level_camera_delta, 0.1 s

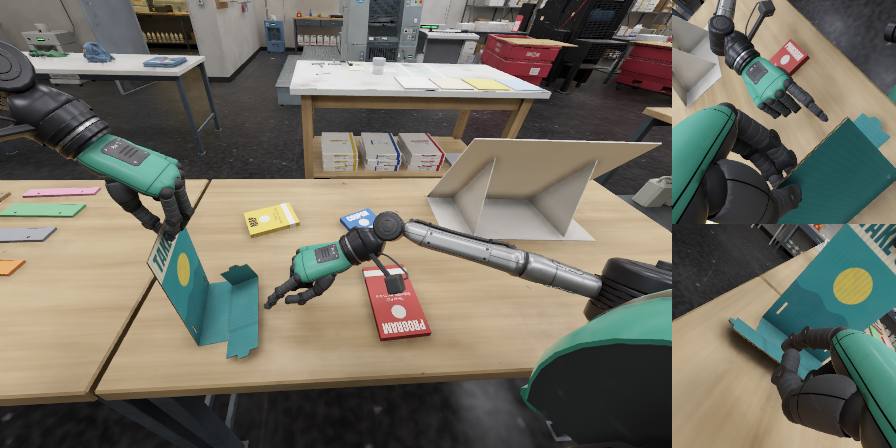R -54 450 293, -32 95 -5, -92 -32 -21, 0, tips 33 78 94, 29 110 122, 6 41 64, -10 38 59, -22 38 55. L -244 274 294, -5 100 2, -100 -5 -2, 0, tips 15 -39 124, 23 -53 124, 6 -49 124, -10 -43 56, -22 -42 51. Base. Camera 493, 2 65 76, 100 -3 0

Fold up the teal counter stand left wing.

R521522467499499505500t500500500i500499500m500500500r500500500l500500500 L499503500500500500500t498486495i499506498m500506497r500500500l500500500 B500500500
